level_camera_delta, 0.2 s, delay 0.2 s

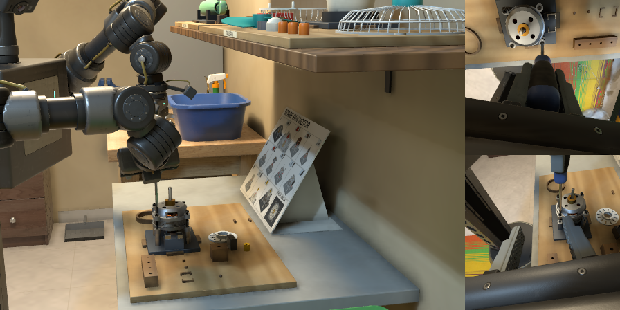R -185 318 1254, -23 47 85, 95 -7 29, 52. L -180 306 1395, 0 100 0, -11 0 -99, 29. Base. Camera 558, 0 22 97, 100 1 0

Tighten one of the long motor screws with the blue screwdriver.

R500500500 L500506501500529500472 B500500500
